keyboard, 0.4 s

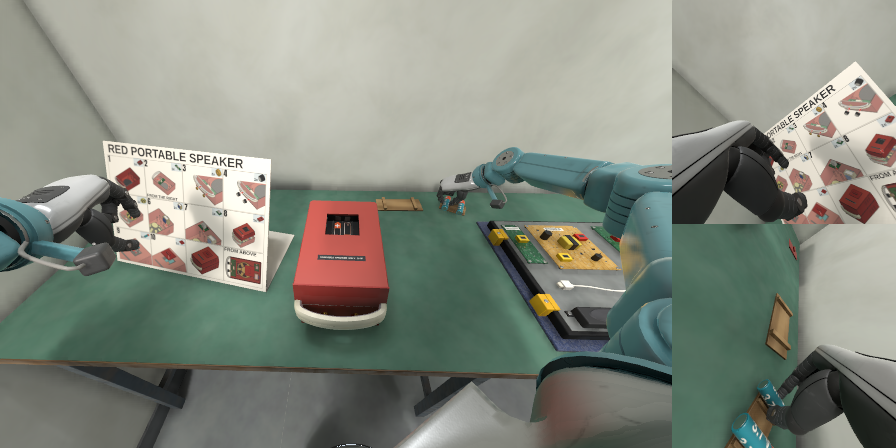R 369 461 603, 18 93 33, -87 0 49, 4, tips 15 33 124, 15 61 126, 6 44 64. L -316 243 254, -11 91 40, 26 42 -87, 23, tips 15 -20 124, 15 -73 125, 6 -43 74. Base. Head -29 43. Camera 484, 0 68 73, 100 0 0

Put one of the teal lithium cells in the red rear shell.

R> a7 r36 s5 q1 x4 L> x1
